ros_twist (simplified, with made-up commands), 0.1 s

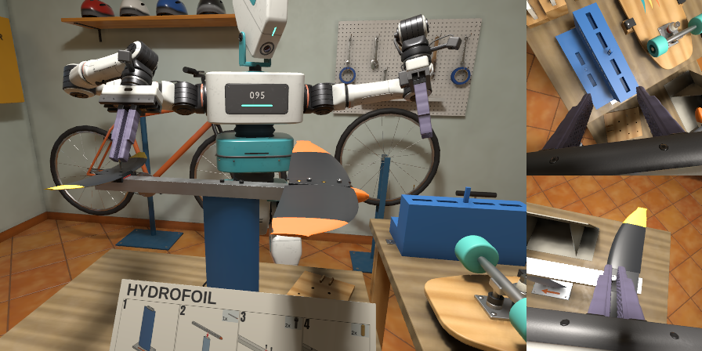R 486 -331 437, 56 -12 -82, -20 -98 0, 9. L 457 392 481, 34 7 -94, 79 -56 25, 72. Base. Camera 1201 -92 588, -96 10 -27, 10 99 1

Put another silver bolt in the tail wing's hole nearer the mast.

right_twist: {linear: {x: -0.004, y: 0.008, z: -0.012}, angular: {x: 0.00, y: 0.00, z: 0.00}}
right_gripper: {position: 0.000}
left_twist: {linear: {x: 0.000, y: 0.000, z: 0.000}, angular: {x: 0.00, y: 0.00, z: 0.00}}
left_gripper: {position: 0.072}
cmd_vel: {linear: {x: 0.000, y: 0.000}, angular: {z: 0.00}}
